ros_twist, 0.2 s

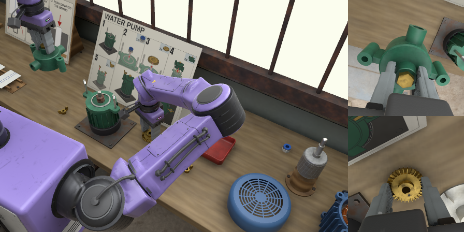R 466 -103 25, 0 0 -100, -37 -93 0, 44. L 435 252 270, 0 0 -100, 0 -100 0, 31. Base. Camera -149 -490 863, 62 30 -72, 46 -89 2

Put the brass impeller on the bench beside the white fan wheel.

right_twist: {linear: {x: 0.003, y: 0.000, z: 0.032}, angular: {x: 0.00, y: 0.00, z: 0.00}}
right_gripper: {position: 0.044}
left_twist: {linear: {x: 0.000, y: 0.000, z: 0.000}, angular: {x: 0.00, y: 0.00, z: 0.00}}
left_gripper: {position: 0.021}
cmd_vel: {linear: {x: 0.000, y: 0.000}, angular: {z: 0.00}}
